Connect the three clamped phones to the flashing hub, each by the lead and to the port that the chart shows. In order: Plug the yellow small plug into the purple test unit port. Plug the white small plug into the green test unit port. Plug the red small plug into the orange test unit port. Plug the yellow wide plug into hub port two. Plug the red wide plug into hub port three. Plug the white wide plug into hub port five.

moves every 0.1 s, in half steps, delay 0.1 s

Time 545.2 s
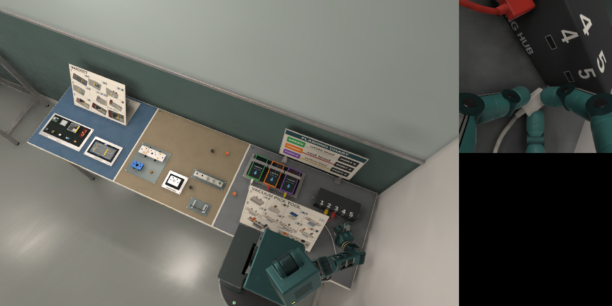C566 R648958335533558574591460491015t500485651i513507650m485509651e590884275

R499504497507500497500t499505498i497499498m505493497
R501502498507500497500i500500501m505494497
Ri501501501m505494497
Rt500505498m505495498
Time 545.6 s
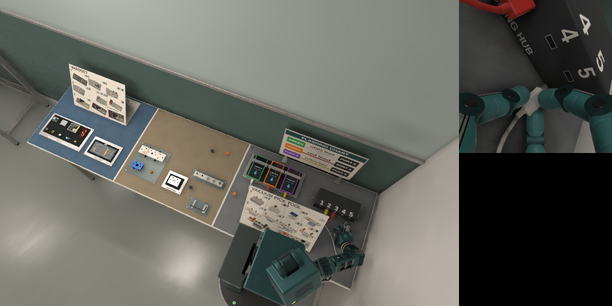C566 R648958335535555576590458489013t500485652i511506648m485509651e590884274

Rm504495498
Rt500504498m504495497
R498502499502500501500i501501500m504495497
R498502499506500499500m504495498
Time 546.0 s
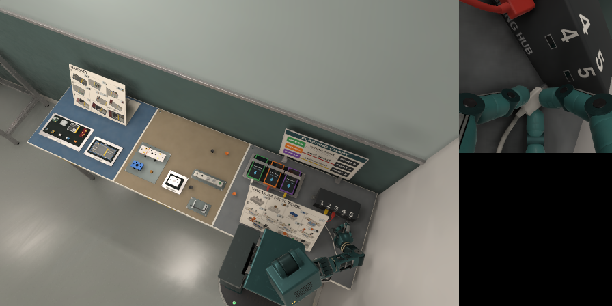C566 R648958335535555576590458489014t500484652i511506649m484509651e590884274

R499502497507500497500m504495498
R499502497508500495500m504495498
R498502499508500495500m504495498
Ri500500501m504495498
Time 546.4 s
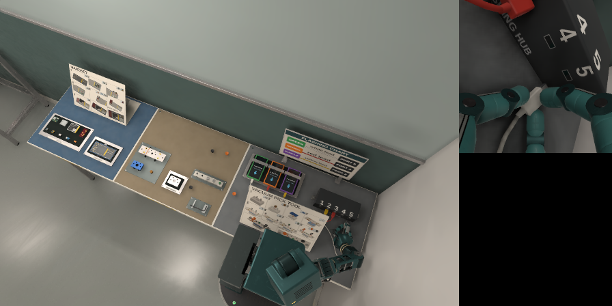C566 R648958334536550579589456487015t500484652i512507649m485509651e590884274

Rm504495498
Rm504495498
Rm504495498
Rt500507497i498499499m507493496
Rt499511495i493496496m511490493
